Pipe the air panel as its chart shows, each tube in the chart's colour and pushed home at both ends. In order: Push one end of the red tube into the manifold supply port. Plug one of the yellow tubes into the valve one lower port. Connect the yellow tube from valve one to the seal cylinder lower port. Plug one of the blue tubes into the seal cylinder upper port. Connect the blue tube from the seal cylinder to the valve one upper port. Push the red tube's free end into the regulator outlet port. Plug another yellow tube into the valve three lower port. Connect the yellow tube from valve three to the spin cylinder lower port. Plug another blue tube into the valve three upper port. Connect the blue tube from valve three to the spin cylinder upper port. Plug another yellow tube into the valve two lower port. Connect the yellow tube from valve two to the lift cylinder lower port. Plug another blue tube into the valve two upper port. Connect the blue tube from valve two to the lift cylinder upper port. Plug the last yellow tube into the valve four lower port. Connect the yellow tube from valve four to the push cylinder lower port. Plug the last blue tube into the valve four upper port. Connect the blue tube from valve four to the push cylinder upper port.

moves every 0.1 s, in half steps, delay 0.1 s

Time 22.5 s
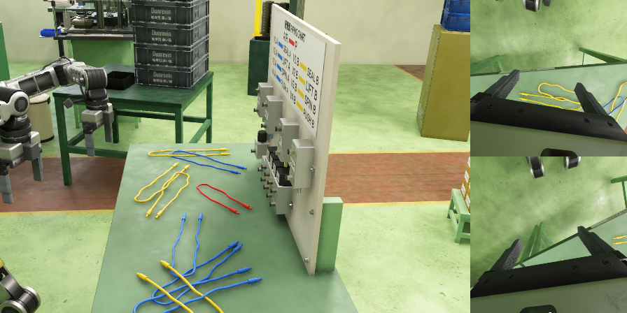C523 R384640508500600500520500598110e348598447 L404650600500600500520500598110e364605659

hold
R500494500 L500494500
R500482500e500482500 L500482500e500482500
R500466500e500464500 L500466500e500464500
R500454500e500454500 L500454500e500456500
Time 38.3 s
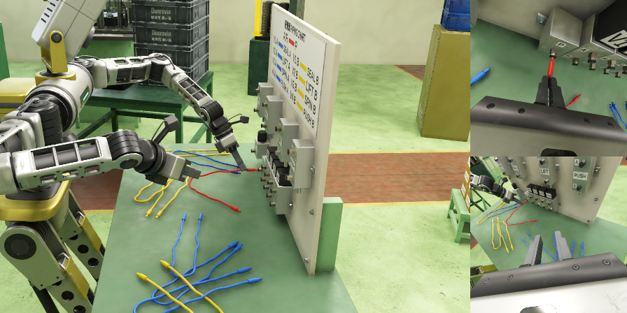C523 R484621502553552568579500439026e387600442 L517672619550584481508474404004e440602676

hold
hold
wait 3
L511498506
L516498506
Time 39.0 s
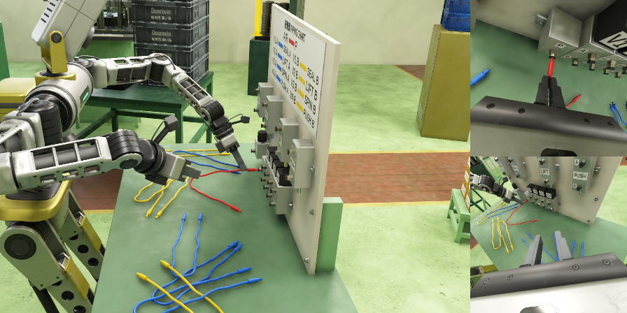C523 R484621502553552568579500439026e387600442 L517672619550585481508474404004e440602676

L523498507500498496500
L525498506501498493500
L526494508
L526494508
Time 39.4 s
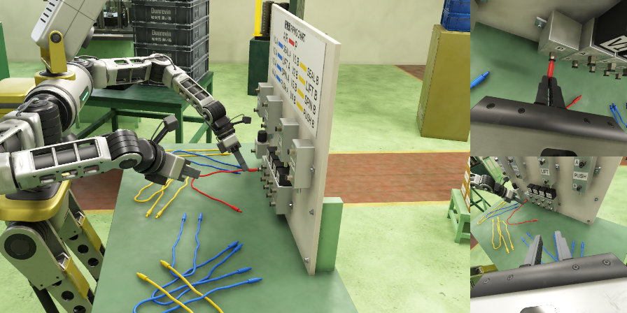C523 R484621502553552568579500439026e387600442 L519673619550584481508474404004e440603675

L526494508
hold
hold
hold
hold
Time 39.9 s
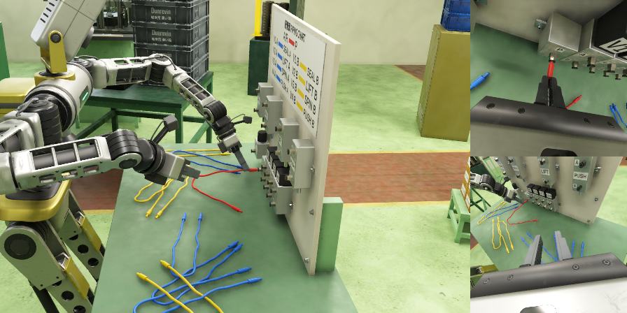C523 R484621502553552568579500439026e387600442 L519672619550585481508474404004e441603675

hold
hold
L527494507
L530494508500498491500
L531494510
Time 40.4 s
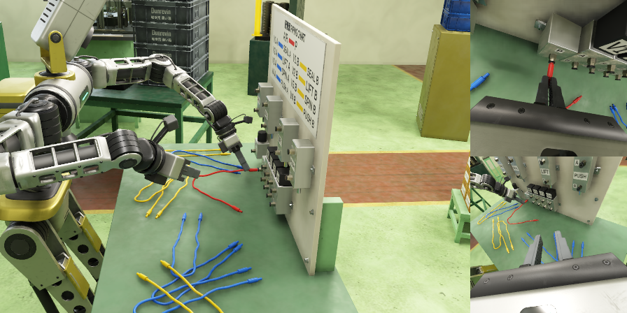C523 R484621502553552568579500439026e387600442 L520672619550585481507474404004e441603674

hold
hold
hold
hold
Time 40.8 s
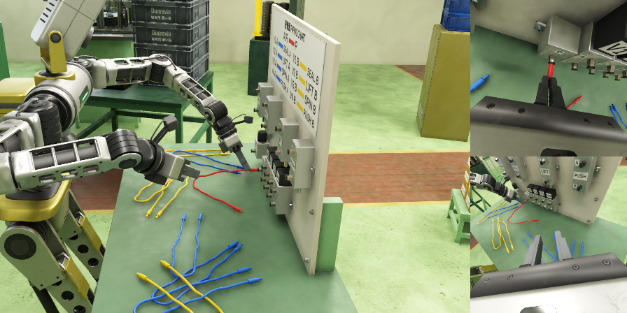C523 R484621502553552568579500439026e387600442 L520672619550584481507474404004e441603674

hold
hold
L515496504502496495500
L503498503501496497500
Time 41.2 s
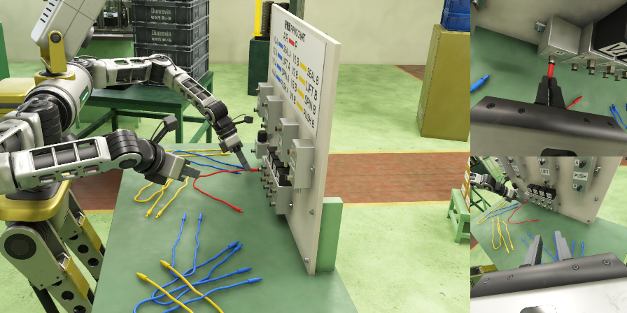C523 R484621502553552568579500439026e387600442 L520672619550584481507474404004e441603674

L496498502499498498500
L491498500500500500500
L493500499
hold
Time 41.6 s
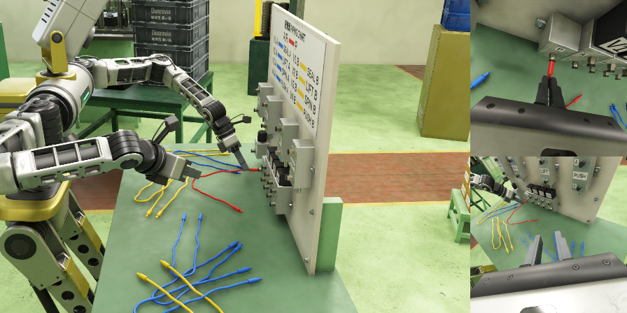C523 R484621502553552568579500439026e387600442 L519672619550584481508474404004e440603675

L498500501
L503500501
hold
hold
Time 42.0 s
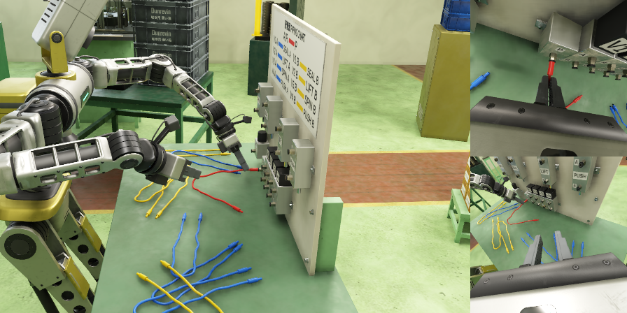C523 R484621502553552568579500439026e387600442 L519672619550585481508474404004e440603675

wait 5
L500500500500500500522
hold
hold
hold
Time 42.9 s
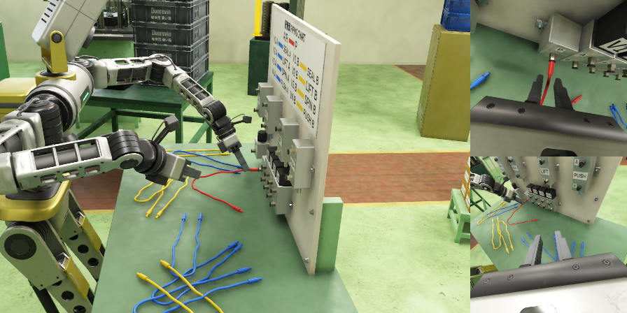C523 R484621502553552568579500439026e387600442 L519672619550585481508474404026e440603675

L500498500
hold
L493486503
L477464508
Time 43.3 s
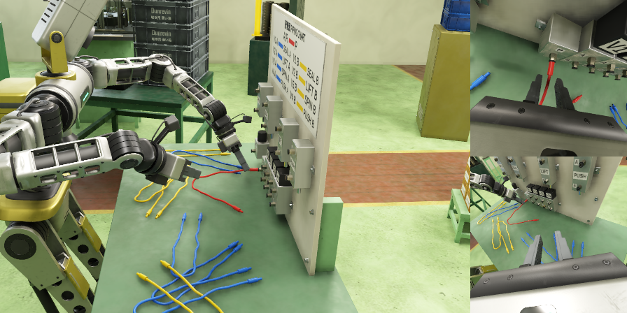C523 R484621502553552568579500439026e387600442 L519672619550585481508474404026e440603675

L464448523
L454446543502498499500
L451464571504498500500e441474549
L455490595507498501500
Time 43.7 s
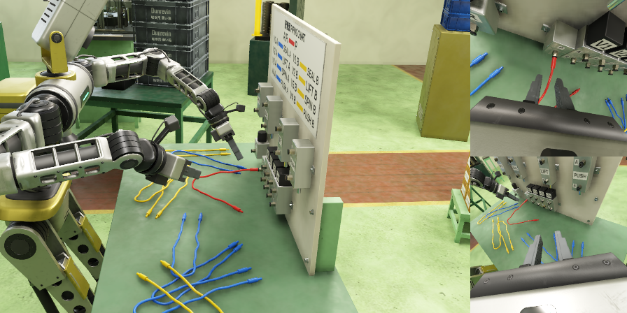C523 R484621502553552568579500439026e387600442 L512662624551584482508475404026e433598682

L458508611508498503500
L460516615509498505500
L460516615510498502500
L460516615510498502500
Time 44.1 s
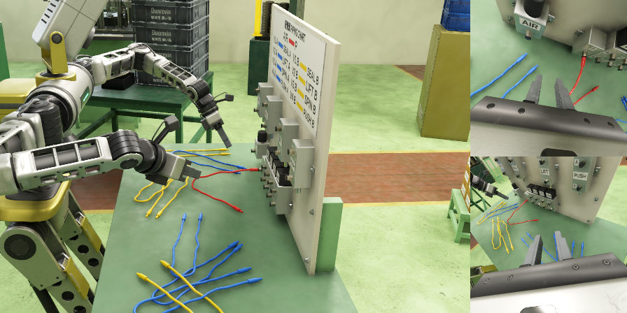C523 R484621502553552568579500439026e387600442 L503662647550586488510480402026e417597693

L460516615510498502500e429504523
L462514616510498502500e435498516
L462514614510498502500
L460514615510498502500
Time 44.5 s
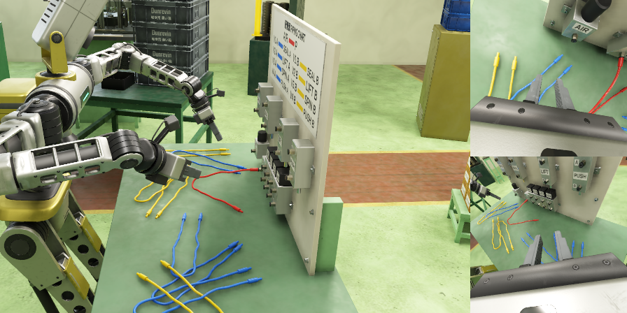C523 R484621502553552568579500439026e387600442 L494666673549587495512487401026e402598699

L460516615510498502500
L460514615510496502500
L463516613510496502500
L465524612510498502500
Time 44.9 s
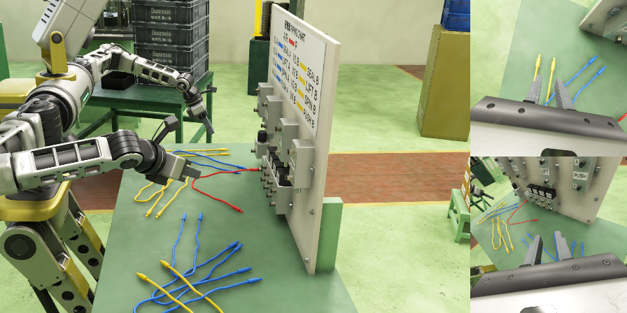C523 R484621502553552568579500439026e387600442 L486669698548588502514494401026e390600701

L479534589
L498546549503500501500
L511540519503500501500
L507520506
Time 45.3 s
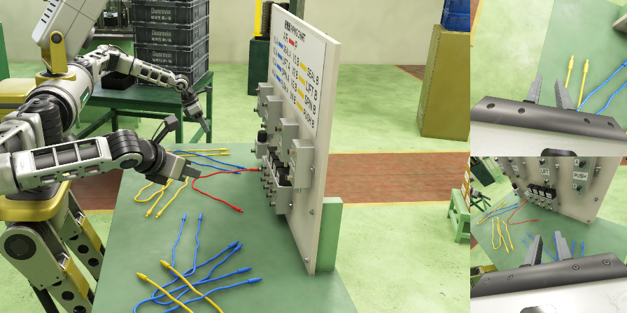C523 R484621502553552568579500439026e387600442 L481676716547588506515499401026e389602701

hold
hold
hold
hold
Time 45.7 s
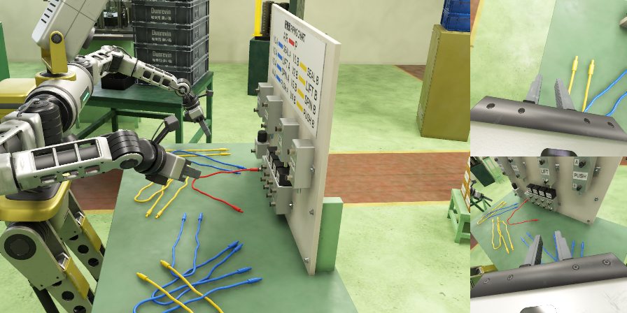C523 R484621502553552568579500439026e387600442 L482679717546588507515500401026e391602701

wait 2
L511506482
L523514463
L530522449
L532526444e540498495
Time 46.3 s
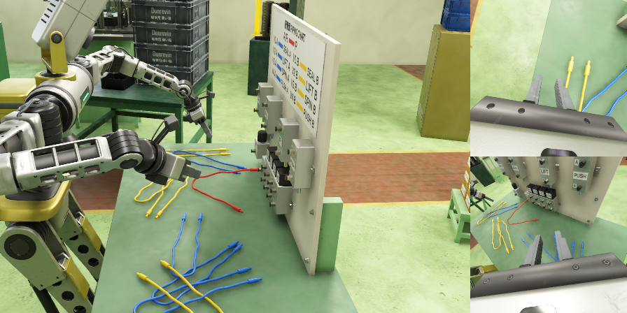C523 R484621502553552568579500439026e387600442 L485680713547588507515500401026e393602700

L529530452
L522530466
L511532482
L506528495
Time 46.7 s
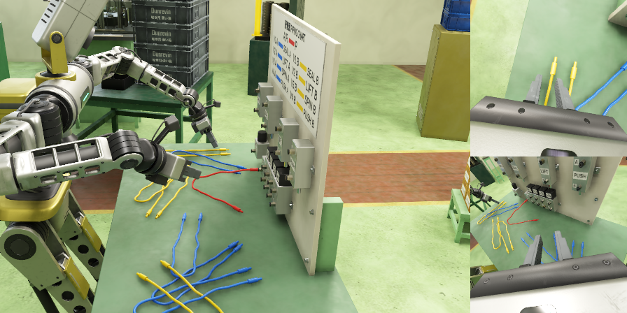C523 R484621502553552568579500439026e387600442 L490686703546588507515500401026e402603699

L502518499
L500506500500502500500
hold
hold
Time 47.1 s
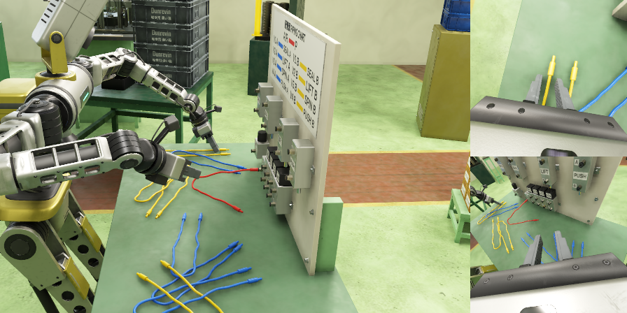C523 R484621502553552568579500439026e387600442 L491690702547588507514500401026e404604698

hold
L500502500500500500474
hold
hold
hold
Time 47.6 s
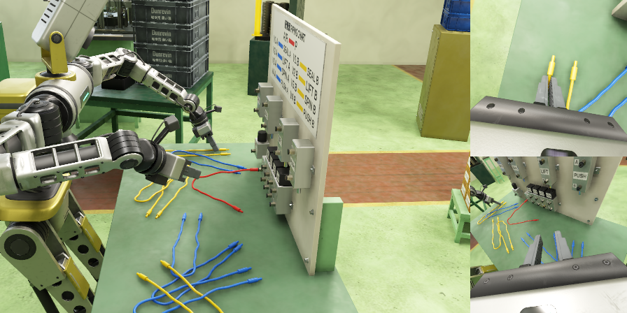C523 R484621502553552568579500439026e387600442 L491690702547588507514500401004e404604698

hold
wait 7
L495476498
L492450493
L498436466503500501500
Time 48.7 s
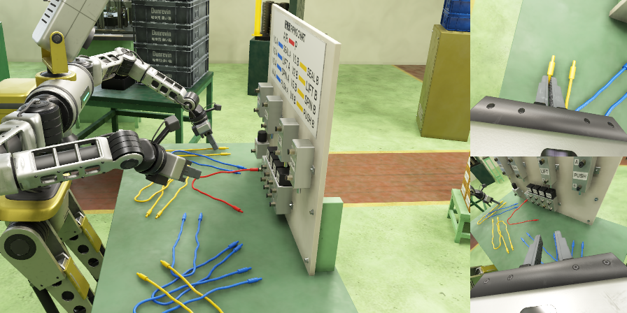C523 R484621502553552568579500439026e387600442 L490686702547588507514500401004e403603699

L504436437505500502500
L512442415507500501500
L517452402507500501500
L520460394507502501500e546480486
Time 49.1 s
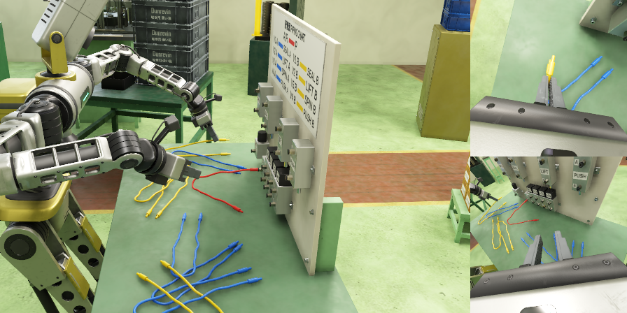C523 R484621502553552568579500439026e387600442 L492673687546588510514504401004e400600699

L519464392507502501500
L521468392507500501500
L521474392507500501500
L520480390507500501500
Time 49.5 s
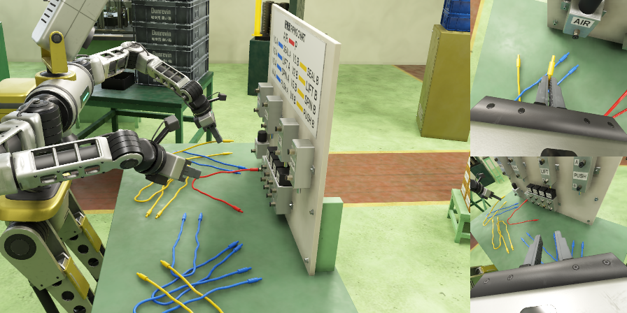C523 R484621502553552568579500439026e387600442 L496666664545588515513510401004e412597696

L520486388507500501500e585484451
L520492388509502500500e590488437
L520498390510502502500e587492430
L521504387507500501500e586498417
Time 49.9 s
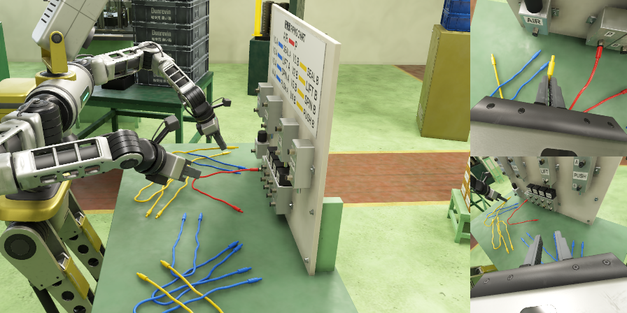C523 R484621502553552568579500439026e387600442 L500663639545587520512517402004e430594685

L521510387507500501500e580504409
L520514390507502501500e573510399
L522518393507502501500
L530528412506502499500
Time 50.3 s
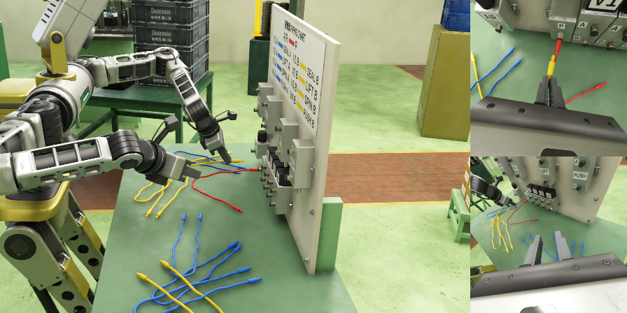C523 R484621502553552568579500439026e387600442 L504665615544586525512523403004e448595665

L541534435504500500500
L544536467
L540532491
L525518502
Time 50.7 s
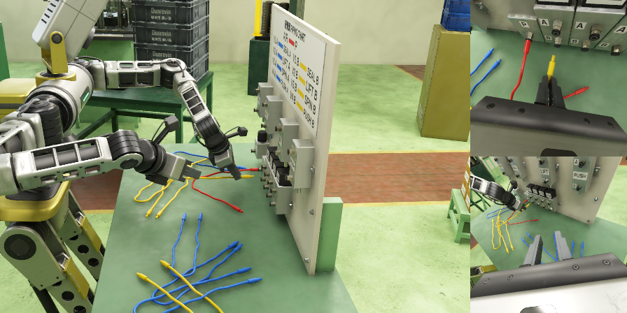C523 R484621502553552568579500439026e387600442 L513673603543586528512525404004e455601647

hold
hold
L501500502502500499500
L501500502
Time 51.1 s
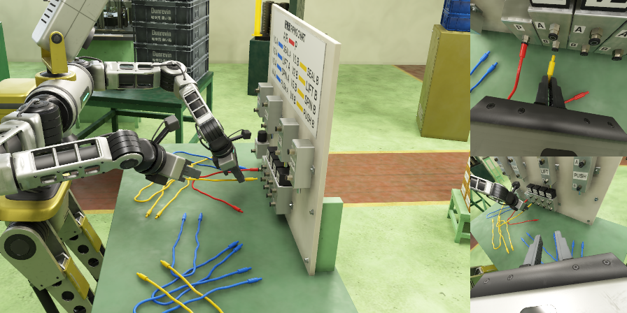C523 R484621502553552568579500439026e387600442 L515674603544585528512525404004e456602646

hold
hold
hold
L511500500499500503500
L522502501
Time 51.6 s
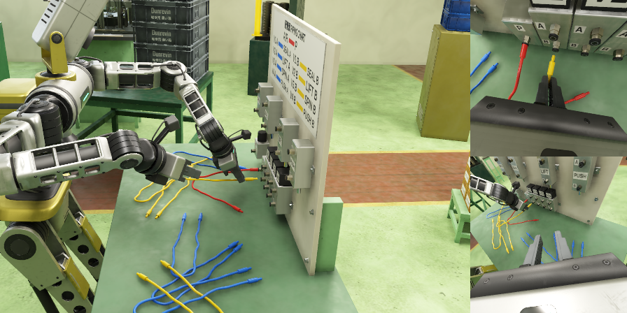C523 R484621502553552568579500439026e387600442 L515674603544585528512526404004e456602646

L525502502
L519500503
L512498503
hold
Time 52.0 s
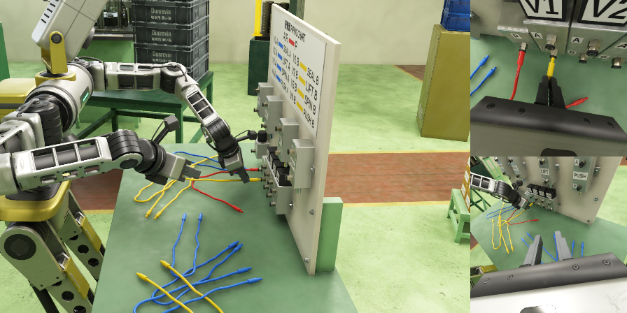C523 R484621502553552568579500439026e387600442 L519674603542586528511526404004e456603644

hold
hold
L507498501500502496500
hold
L508498503
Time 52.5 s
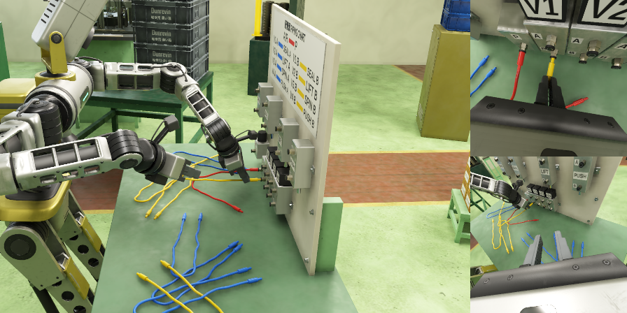C523 R484621502553552568579500439026e387600442 L519674603542586528511526404004e456603644

hold
hold
L518498505
L528498509502500495500
L535496510502500490500
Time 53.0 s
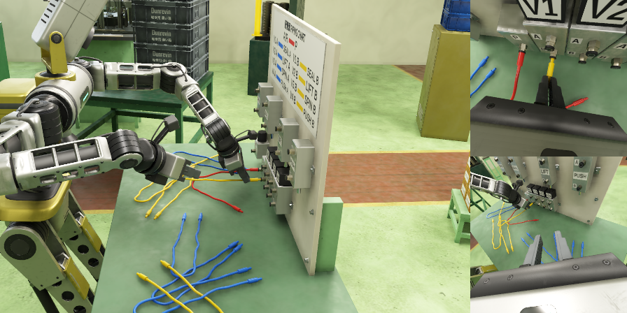C523 R484621502553552568579500439026e387600442 L519674604543586528511526404004e456603644

L543494513
L544496515502502490500
L545496517
hold
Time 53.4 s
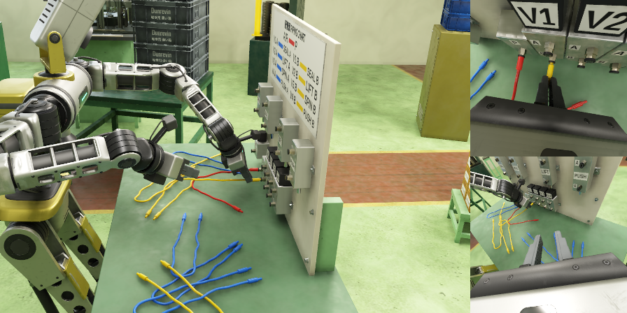C523 R483621502553551568579500439026e387600442 L521674604543586528511526404004e457604642

L537498514501500488500
hold
L532498512
L519500509499500494500
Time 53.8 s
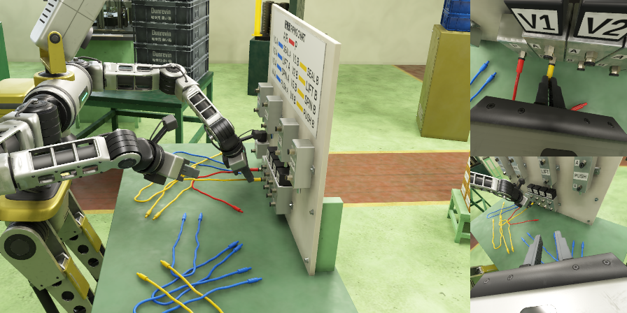C523 R483621502553551568579500439026e387600442 L522674604543585528511526404004e457604642

L506502504499500498500
L494502501500500500500
L488502497498500501500
L489502496
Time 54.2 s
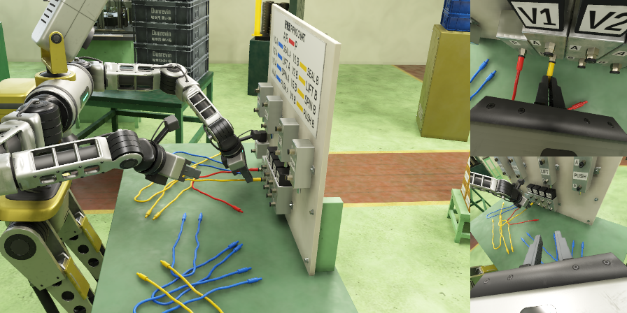C523 R484621502553552568579500439026e387600442 L521674604543586528511526404004e457604643

hold
L499502498
L502500499500500500500
hold
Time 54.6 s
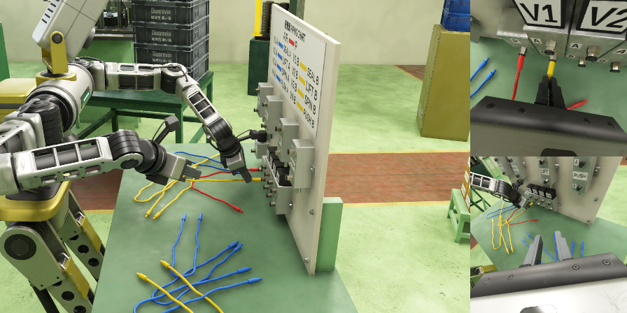C523 R484621502553552568579500439026e387600442 L521674604543586528511525404004e457604644

hold
hold
L500500500
hold
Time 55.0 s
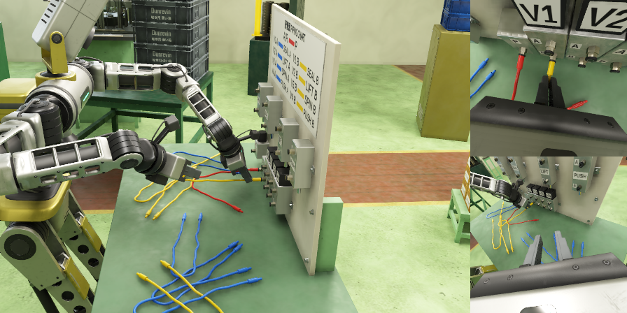C523 R484621502553552568579500439026e387600442 L521674604543586528511525404004e456604644

hold
hold
L500500500500500500522
hold
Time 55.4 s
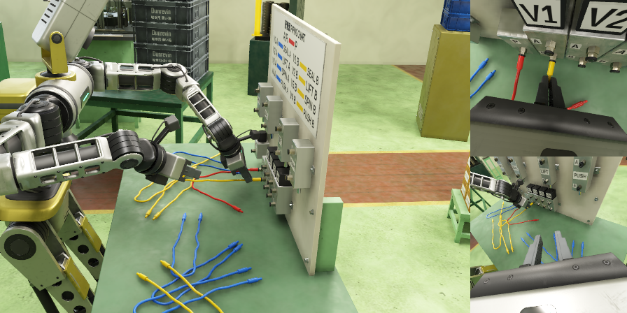C523 R484621502553552568579500439026e387600442 L521674604543586528511525404011e456604644

hold
L500500500
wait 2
L493486494
L481464487
